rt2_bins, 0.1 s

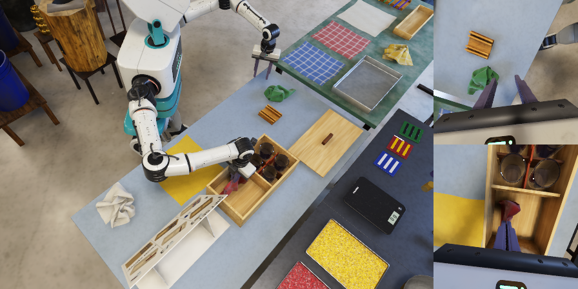R 438 -408 118, -4 3 -100, 77 -64 -5, 3. L 539 182 158, 0 0 -100, -99 15 0, 52. Base. Camera 374 -951 1211, -2 54 -84, 100 9 4

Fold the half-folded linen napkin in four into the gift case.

0 131 126 123 128 128 128 255 128 128 128 128 128 128 151 128 128 128
